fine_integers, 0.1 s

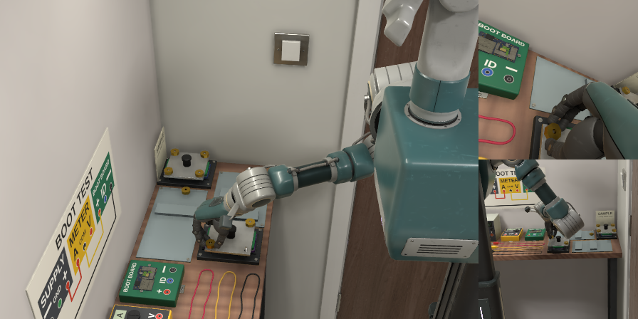R 416 -267 40, 2 2 -100, 91 -41 1, 16, tips 14 30 124, 24 62 126, 6 61 125, -10 40 60, -21 40 54. Base. Camera 290 770 1108, 4 -78 -62, -100 -5 0
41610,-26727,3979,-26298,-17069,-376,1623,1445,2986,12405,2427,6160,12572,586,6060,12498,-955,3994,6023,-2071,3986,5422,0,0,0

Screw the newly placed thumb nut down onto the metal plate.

41677,-26720,3938,-29070,-12035,-314,135,1687,4080,12123,2281,5534,12398,563,5533,12276,-959,3998,5797,-2061,3987,5269,-4,1,1
